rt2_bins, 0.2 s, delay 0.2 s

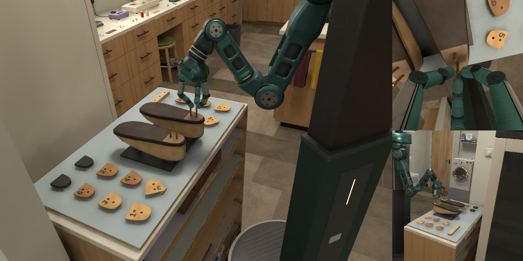R 236 302 168, -1 0 -100, -6 -100 0, 13, tips 0 -15 152, 13 8 152, -12 7 152. Base. Camera -594 615 664, 77 -29 -57, -38 -92 -5

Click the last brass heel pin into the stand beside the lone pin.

0 128 128 127 128 128 128 248 128 130 128 126 127 128 130 127 128 128 128 128
